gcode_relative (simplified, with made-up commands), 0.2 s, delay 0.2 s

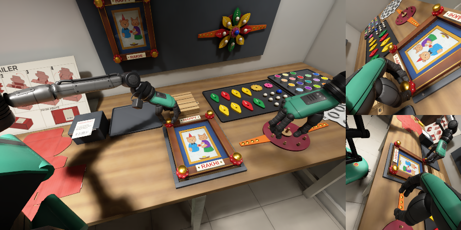R 545 -86 122, 0 0 -100, -40 92 0, 35, tips 15 22 124, 24 72 125, 7 72 125, -10 40 66, -21 39 60. L 492 300 61, 1 -1 -100, -64 77 -1, 19, tips 15 -29 124, 24 -62 125, 6 -65 125, -10 -43 57, -22 -41 51. Base. Head 30 35. Camera 140 44 480, 62 41 -67, 49 -87 -7

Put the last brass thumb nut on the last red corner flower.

T2 G91 G1 X0.3 Y-0.1 Z0.0 A0.1 B0.0 C-20.1 S3.9
T2 M100 (thumb) -0.7 1.3 0.7
T2 M100 (middle) -0.3 0.9 -0.6
